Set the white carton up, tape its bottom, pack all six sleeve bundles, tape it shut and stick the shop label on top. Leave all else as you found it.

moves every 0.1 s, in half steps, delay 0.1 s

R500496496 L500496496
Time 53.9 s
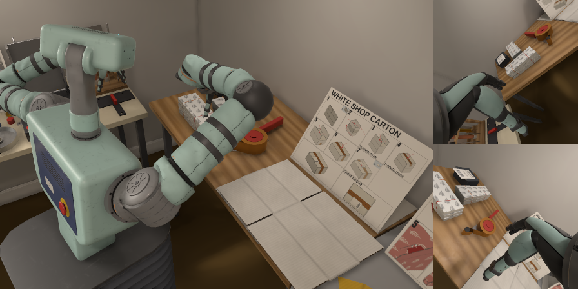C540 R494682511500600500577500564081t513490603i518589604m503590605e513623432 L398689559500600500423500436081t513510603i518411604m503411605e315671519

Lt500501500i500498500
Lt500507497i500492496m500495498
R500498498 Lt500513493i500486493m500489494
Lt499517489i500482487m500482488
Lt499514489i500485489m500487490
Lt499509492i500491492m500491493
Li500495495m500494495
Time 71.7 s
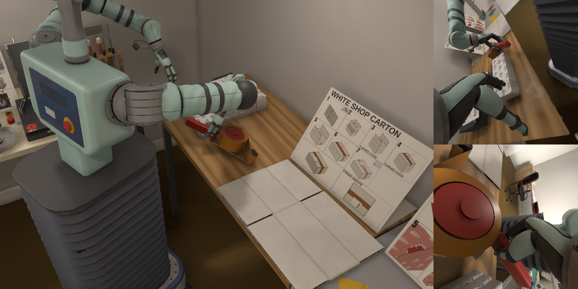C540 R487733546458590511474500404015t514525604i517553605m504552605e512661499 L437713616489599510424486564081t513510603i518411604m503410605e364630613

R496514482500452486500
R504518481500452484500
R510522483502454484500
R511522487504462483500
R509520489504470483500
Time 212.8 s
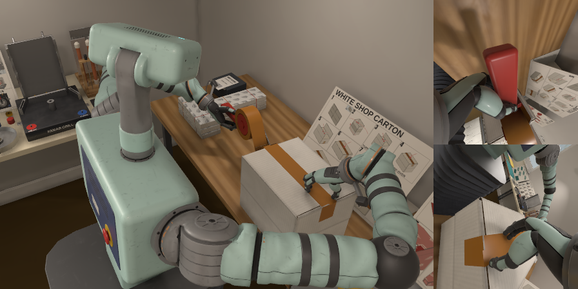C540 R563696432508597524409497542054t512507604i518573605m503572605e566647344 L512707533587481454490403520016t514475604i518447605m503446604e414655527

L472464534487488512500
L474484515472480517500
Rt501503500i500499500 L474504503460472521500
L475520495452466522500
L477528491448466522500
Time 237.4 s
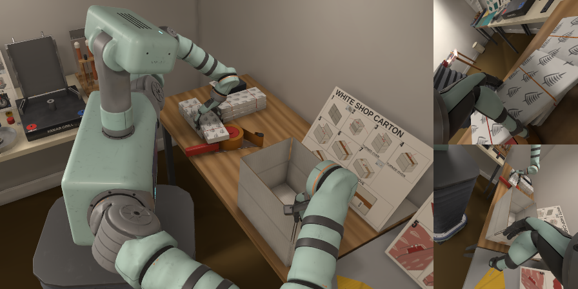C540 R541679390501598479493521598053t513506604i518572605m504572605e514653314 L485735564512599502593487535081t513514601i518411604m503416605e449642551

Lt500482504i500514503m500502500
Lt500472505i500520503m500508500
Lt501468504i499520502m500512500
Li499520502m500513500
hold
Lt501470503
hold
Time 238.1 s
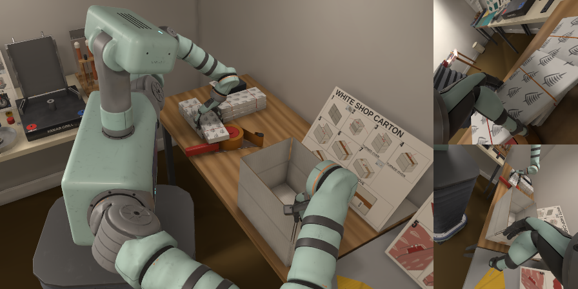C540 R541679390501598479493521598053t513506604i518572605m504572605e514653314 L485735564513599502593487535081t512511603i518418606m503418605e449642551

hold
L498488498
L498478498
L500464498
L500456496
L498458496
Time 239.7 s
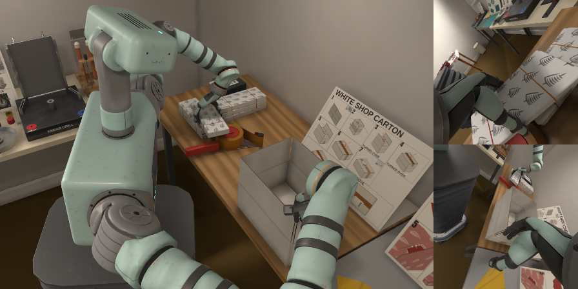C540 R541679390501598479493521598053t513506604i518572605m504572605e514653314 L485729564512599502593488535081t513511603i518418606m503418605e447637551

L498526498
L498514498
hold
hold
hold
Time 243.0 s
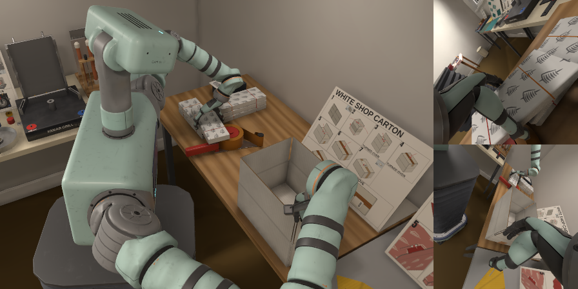C540 R542679390501598479493521598053t513506604i518572605m504572605e514653314 L486735564506600499594494534081t513515601i518406602m503405602e452645551

hold
Lt500495503i500507503m500505503
Lt500490504i500512504m500511503
Lt500488503i500513503m500512502
Lt500495501i500498499m500511501
Lt500495502i500499500m500501501
Lt500483504i499507502m500504501
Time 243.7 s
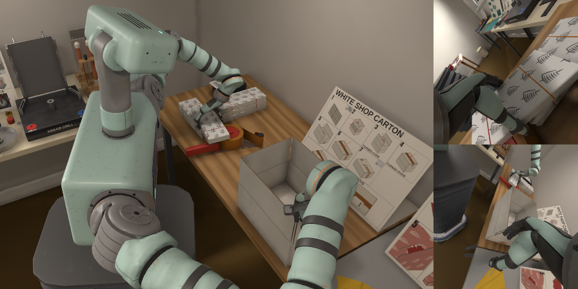C540 R541679390501598479493521598053t513506604i518572605m504572605e514653314 L486735564506600500594494534081t513510603i518412604m503415605e452645551

Lt501470504i499517504m500508501
Lt501468503i499518504m500511501
Lt501464502i499521504m501517499
Lt501466502i499523504
hold
hold
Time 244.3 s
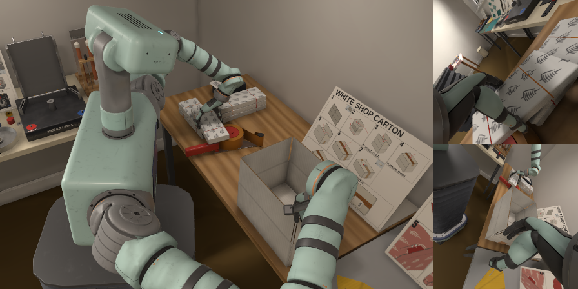C540 R541679390501598479493521598053t513506604i518572605m504572605e514653314 L486735564506600500594494534081t513508604i518413605m503415605e452645551

hold
L498492498
L498482498
L500466498
L498452496
L498452496
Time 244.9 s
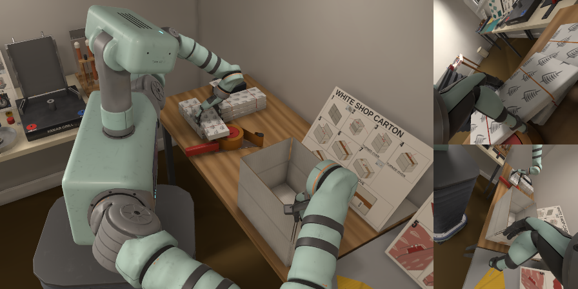C540 R542679390501598479493521598053t513506604i518572605m504572605e514653314 L486729564506600500594494534081t513508604i518413605m503415605e450641551

L498462498
L498478498
hold
hold
hold
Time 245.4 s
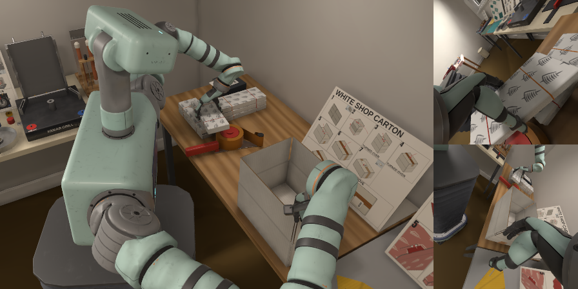C540 R541679390501598479493521598053t513506604i518572605m504572605e514653314 L486724564506600500594494534081t513508604i518413605m503415605e449638551

L506484481502498500500
L518472462
L531456440502498498500
L541444421502496496500t500465502i500521503m500515500
L548436408
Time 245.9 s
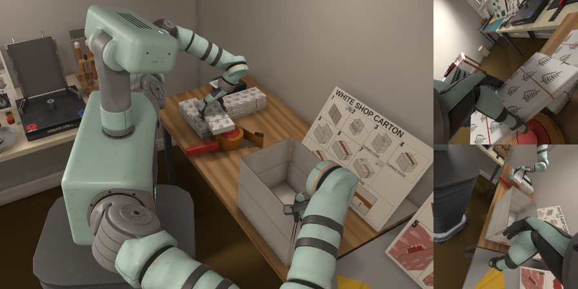C540 R541679390501598479493521598053t513506604i518572605m504572605e514653314 L492716552508600502593492536081t513508604i518413605m503415605e449635550

L551432401500496498500
L553430399500494498500
L553430399500496498500
L553432399500496498500
L553432399500496496500e561512489
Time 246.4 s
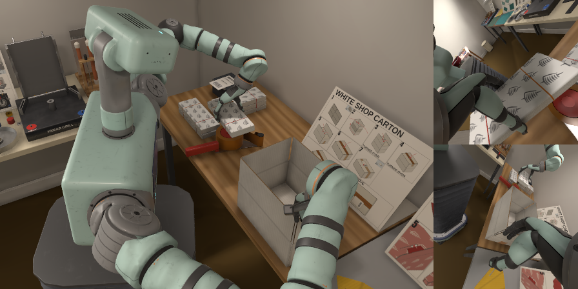C540 R541679390501598479493521598053t513506604i518572605m504572605e514653314 L506699528510599503592490539081t512508604i518414605m503415605e455636550

L554440397502496496500
L554450393502494498500
L558466391500494498500
L559482386500496496500t502465502i499520503m500516500
L561494384502496496500
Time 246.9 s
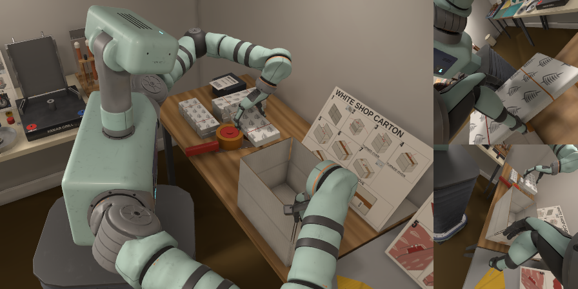C540 R542679390501598479493521598053t513506604i518572605m504572605e514653314 L523687496512599506589486543081t512508604i518414605m503415605e481643542

L561498384502496496500
L561500382499494494500
L561500382499494494500
L557500389502496496500
L551500399502496496500
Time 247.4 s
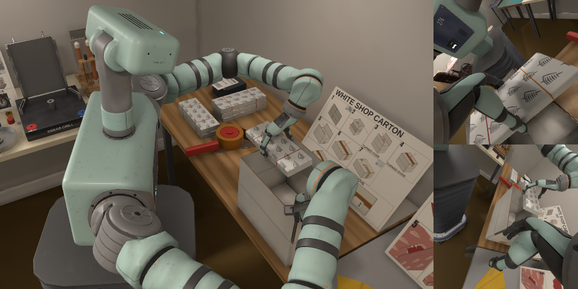C540 R542679390501598479493521598053t513506604i518572605m504572605e514653314 L541687465515599509587483547081t513508604i518414605m503415605e505649520

L537500423
L524498449500498496500
L511498475
hold
hold
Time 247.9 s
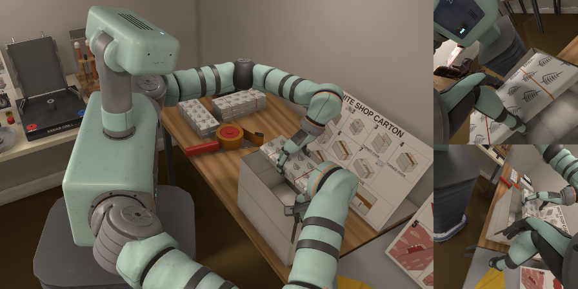C540 R542679389501598479493521598053t513506604i518572605m504572605e514653314 L547688453516598510586481548081t513508604i518414605m503415605e512649509

hold
hold
L498496498500500498500
L502510500
L505536505503500494500
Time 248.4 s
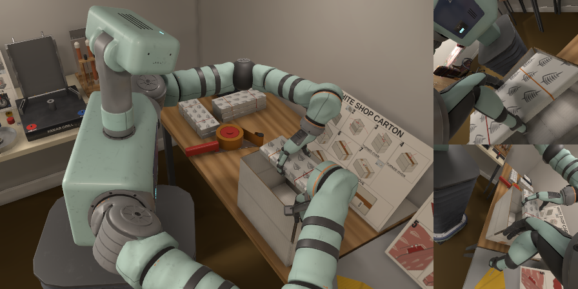C540 R542679389501598479493521598053t513506604i518572605m504572605e514653314 L547689453517598510586481548081t513508604i518414605m503415605e512650509

L509568509505498489500e496544498
L513598509506500485500e494560497
L515618510510500483500e491564495
L515624510510500483500
L515618510508500483500
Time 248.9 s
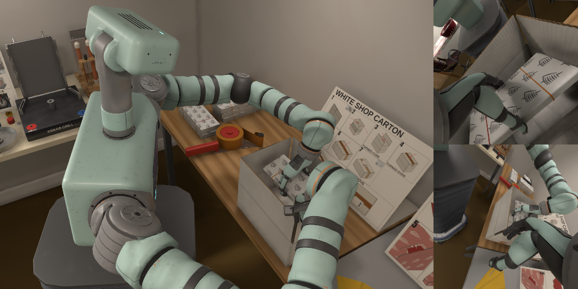C540 R542679390501598479493521598053t513506604i518572605m504572605e514653314 L552717456529594517582466546081t513508604i518414605m503415605e510665508

L518606512506500485500
L516588512505500489500t501466502i499519503
L516568512503500494500
L511550509502500496500
L504528504
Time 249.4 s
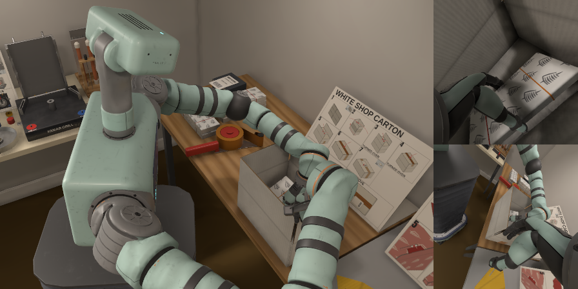C540 R542679390501598479493521598053t513506604i518572605m504572605e514653314 L557740459536591521579459545081t513508604i518414605m503415605e508676504

L498512502
L498502502
hold
L498496500500500498500
hold
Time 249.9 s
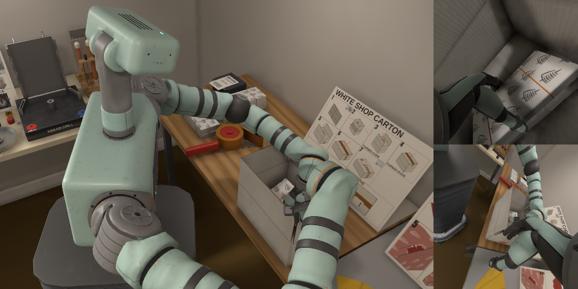C540 R541679390501598479493521598053t513506604i518572605m504572605e514653314 L557742459537591521579458545081t513508604i518414605m503415605e508677504

hold
hold
hold
L496498502
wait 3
L498498502500500500500t500483503i500509502m500508500
Lt500499500i500501500m500500501
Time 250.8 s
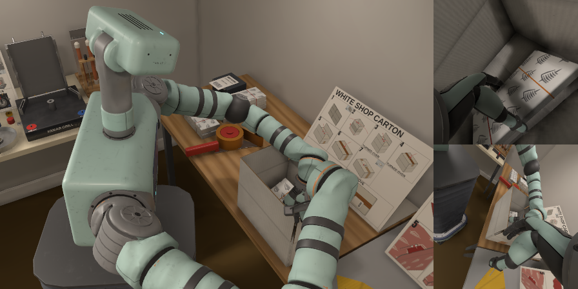C540 R542679389501598479493521598053t513506604i518572605m504572605e514653314 L557742459537591521579458545081t513508604i517413605m503415605e508677504

Lt500501500i500499500m500499500
Lt500501500i500499500m500499500
Lt500501500i500499500m500498500
Lt500501500m500498500
Lt500503499i500497499m500495499
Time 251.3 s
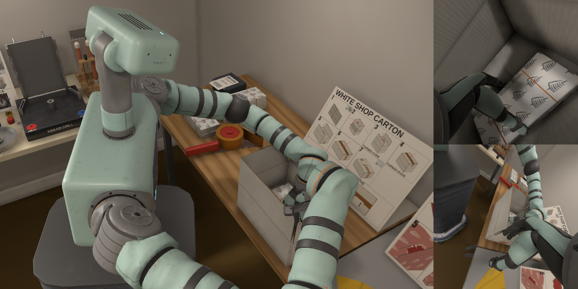C540 R542679390501598479493521598053t513506604i518572605m504572605e514653314 L557742459537591521579458545081t513511603i517411604m503412606e508677504

hold
Lt500501499
hold
L498496500
hold
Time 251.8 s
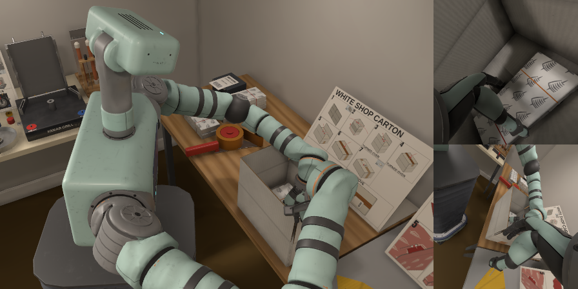C540 R542679390501598479493521598053t513506604i518572605m504572605e514653314 L557742459537591521579458545081t513513602i517408603m503408605e508677504

Lm501500499
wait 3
L498496500502500498500
L500494500503500494500
L502492502507500487500
L502488504512500479500
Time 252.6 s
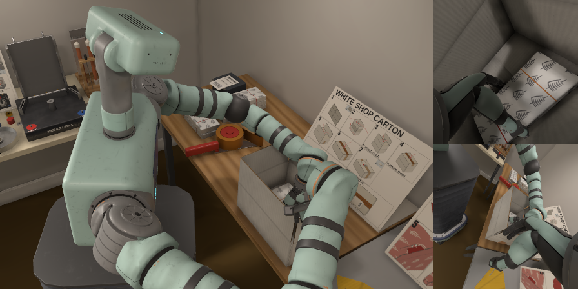C540 R542679390501598479493521598053t513506604i518572605m504572605e514653314 L558741460541588524576452544081t513513602i517408603m504408604e507676505

L503488506513500476500
L503490506510500481500
L500492502507500487500
hold
hold
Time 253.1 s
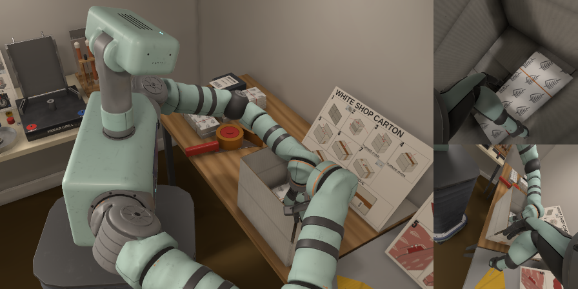C540 R541679390501598479493521598053t513506604i518572605m504572605e514653314 L559739460554579530568438539081t513513602i517408603m504408604e507676507

hold
L494470499497500506500
L489438495493500513500m499500501
L485406494488500520500e513458507
L481380490485500526500e515444506
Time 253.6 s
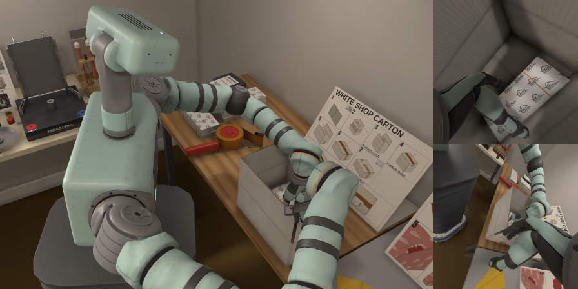C540 R542679390501598479493521598053t513506604i518572605m504572605e514653314 L557727459547584526573446542081t513513602i517408603m503408604e508670509

L481368490485500528500e518434502
L483368492485500530500
L481372496483500530500m501500500
L478382505485500526500
L466416534488500520500
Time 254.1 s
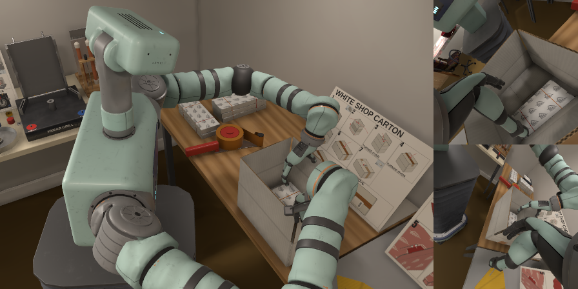C540 R542679389501598479493521598053t513506604i518572605m504572605e514653314 L552694458524596513584473548081t513513602i517408603m504408604e511652511

L452450568492500515500
L438478594495500511500
L432494609497500506500
L431500613497500506500
L431502613499500506500e418488572
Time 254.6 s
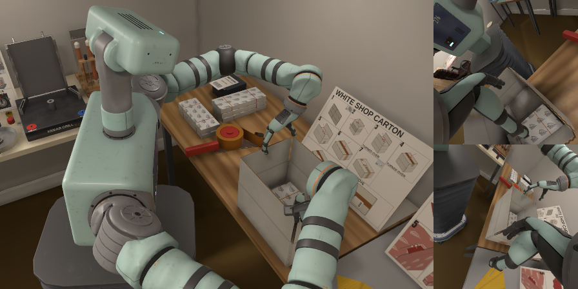C540 R541679390501598479493521598053t513506604i518572605m504572605e514653314 L538688479517598508585481549081t513513602i517408603m504408604e499648528

L433502613499502506500
L433502613499502506500
L431500613499500506500
L430502611499500506500
L432512609499500506500
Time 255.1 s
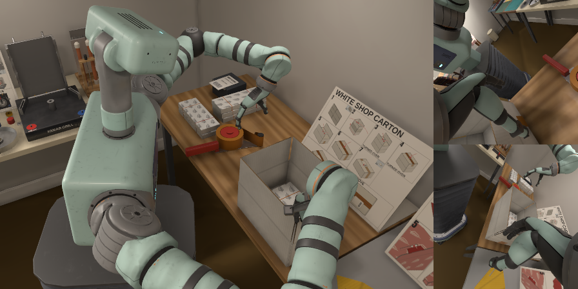C540 R541679390501598479493521598053t513506604i518572605m504572605e514653314 L518689513512599506586487549081t513513602i517408603m504408604e468639547

L434524606499500506500
L436536604
L437548602500500504500
L437552600500500504500
L439554600500502504500
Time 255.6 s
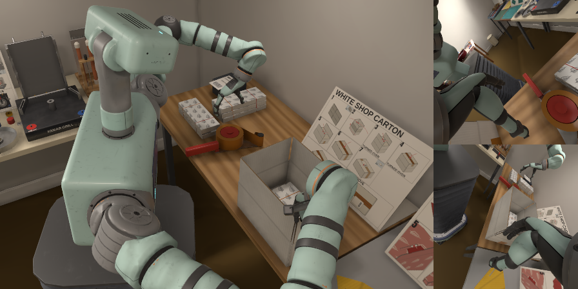C540 R541679390501598479493521598053t513506604i518572605m504572605e514653314 L501701542508600504587491549081t513513602i517408603m504408604e451632550

L439554600498502504500
L437554600498500504500
L437554600500500504500
L437552600502502504500
L437552600500502504500
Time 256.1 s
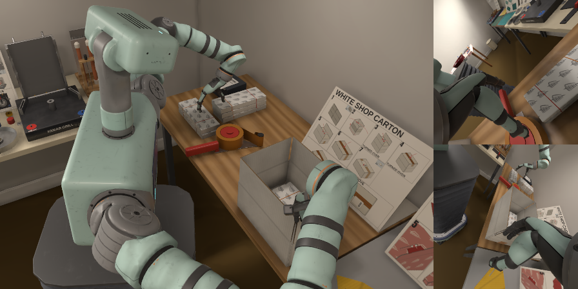C540 R541679390501598479493521598053t513506604i518572605m504572605e514653314 L485717570504600501587496549081t513513602i517408603m504408604e448636551

L441552596
L451542578502500502500
L464528555502500502500
L479512529
hold
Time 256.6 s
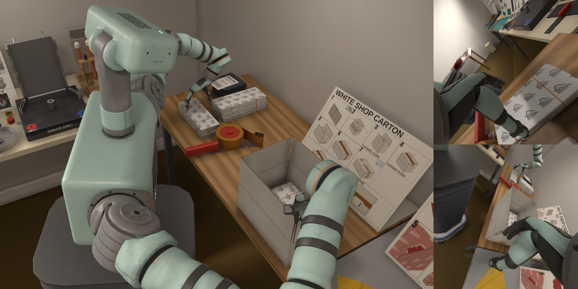C540 R542679390501598479493521598053t513506604i518572605m504572605e514653314 L474727588502600500587498549081t513513602i517408603m504408604e452646551

hold
hold
hold
L498498498
hold
L500498496
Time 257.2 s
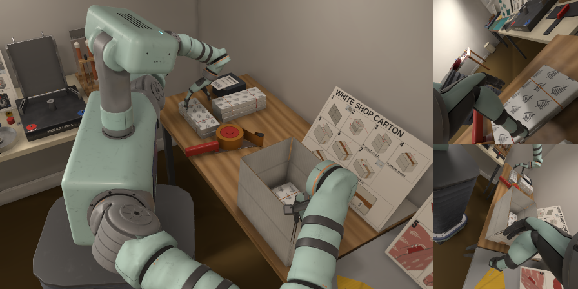C540 R541679390501598479493521598053t513506604i518572605m504572605e514653314 L473727589502600501587497548081t513513602i517408603m504408604e452646551

hold
L498496496
hold
hold
L498518498t500505498i500495497m500495497
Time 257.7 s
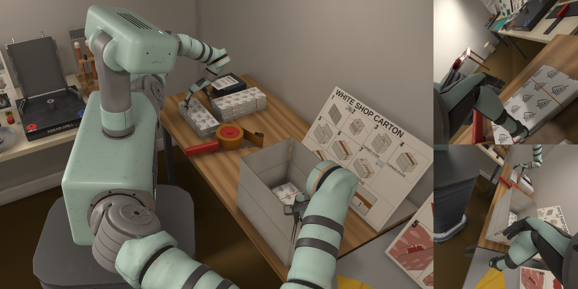C540 R541679390501598479493521598053t513506604i518572605m504572605e514653314 L473727588502600501587497548081t513513602i517408603m504408604e452646551

L496540498500502500500t500506497i500495496m500494496
L496554498i500495497
L498556498i501495497
L500542498
L498524498
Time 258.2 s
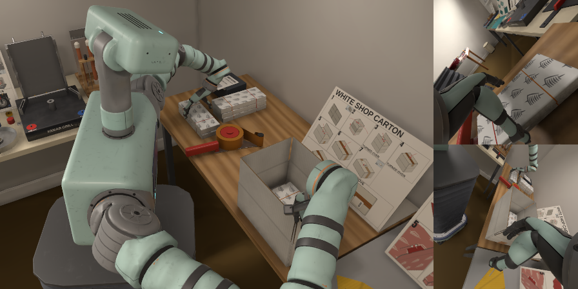C540 R542679390501598479493521598053t513506604i518572605m504572605e514653314 L473741588502600500588498548081t513519599i518405602m504402601e456657550

L498510498i500496497
hold
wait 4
L498494498
hold
hold
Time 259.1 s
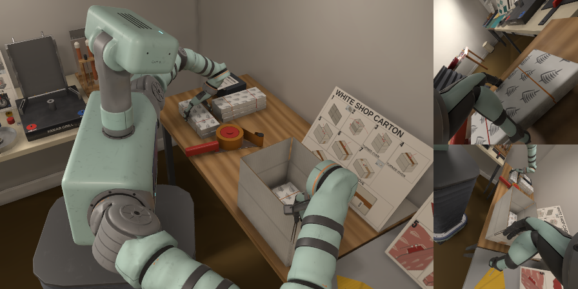C540 R541679390501598479493521598053t513506604i518572605m504572605e514653314 L473742589502600501588498548081t513519599i518404601m504402601e456658550

hold
Lt500494503i500512504m500506503
Lt500489506i500516504m500512505
Lt500488505i500511503m500512504
Lt500499500i500498499m500511502
L498498496t500502498
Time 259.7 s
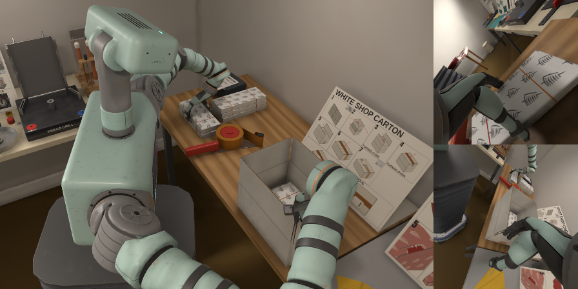C540 R541679390501598479493521598053t513506604i518572605m504572605e514653314 L473742589502600501588497548081t512516601i518416605m504411605e456658550

Lm500506500
Lt500495501i500503501m500497500
Lt500483505i500511503m500501501
Lt501472506i500519504m500505501
Lt501471505i499520504m500508501
